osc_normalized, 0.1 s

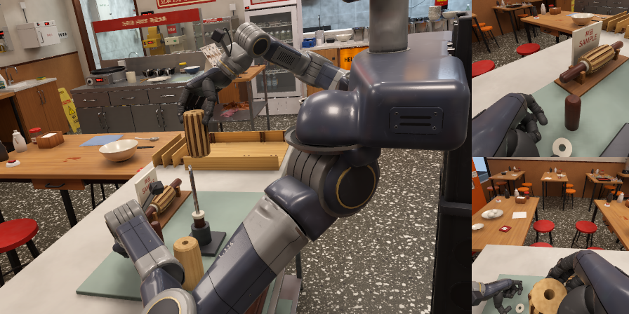R 477 -40 342, 4 56 -82, 100 -7 0, 48, tips 15 12 124, 21 74 126, 4 76 125, -13 70 121, -28 88 110. L 563 105 51, -10 -50 -86, -98 19 0, 28, tips 16 -17 107, 16 -76 108, 6 -44 74, -10 -40 66, -22 -39 60. Base. Camera -44 722 581, 45 -82 -36, -89 -44 -12

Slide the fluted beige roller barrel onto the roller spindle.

[0.004, 0.061, -0.006, -0.004, 0.000, 0.000, 0.31, 0.000, 0.000, 0.000, 0.000, 0.000, 0.000, 0.000, 0.000, 0.000, 0.000, 0.000, 0.000, 0.000, 0.000, 0.000, -0.006, -0.033, -0.063, 0.000, 0.000, 0.000, 0.42, 0.000, 0.000, 0.000, 0.000, 0.000, 0.000, 0.000, 0.000, 0.000, 0.000, 0.000, 0.000, 0.000, 0.000, 0.000, 0.000, 0.000, 0.000]
